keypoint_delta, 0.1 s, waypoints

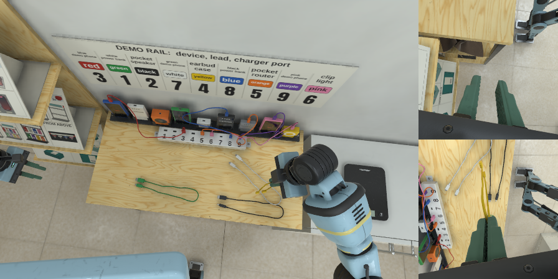R 188 779 116, -20 98 -4, 12 -2 -99, 2. L -610 955 176, 40 91 -11, -24 -1 -97, 22. Base. Camera 1123, 0 95 30, 100 0 0

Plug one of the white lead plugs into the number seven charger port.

R500500500501500496500500504 L500500500 B500529500
